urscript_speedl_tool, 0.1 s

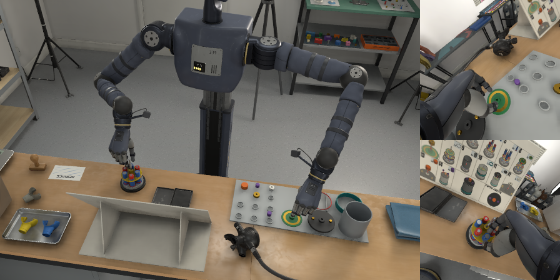R -276 1024 1024, 20 98 -3, -26 2 -97, 11, tips 15 28 124, 15 65 125, 6 44 74, -10 40 66, -22 39 60. L 334 1055 832, -16 98 7, 43 0 90, 15, tips 15 -26 124, 15 -68 126, 6 -43 74, -10 -40 66, -22 -39 59. Base. Camera 1112, 2 66 75, 100 -3 0

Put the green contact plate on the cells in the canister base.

speedl(in_tool([0.000, 0.000, 0.000, 0.00, 0.00, 0.00]), a=5) # right
rq_move(225) # right
set_thumb([0.000, 0.000, 0.000]) # right
set_index([0.000, 0.000, 0.000]) # right
set_middle([0.000, 0.000, 0.000]) # right
set_ring([0.000, 0.000, 0.000]) # right
set_little([0.000, 0.000, 0.000]) # right
speedl(in_tool([-0.014, 0.003, 0.096, -0.08, -0.02, -0.01]), a=5) # left
rq_move(215) # left
set_thumb([0.000, 0.000, 0.000]) # left
set_index([0.000, 0.000, 0.000]) # left
set_middle([0.000, 0.000, 0.000]) # left
set_ring([0.000, 0.000, 0.000]) # left
set_little([0.000, 0.000, 0.000]) # left
set_base([0.000, 0.000, 0.00])
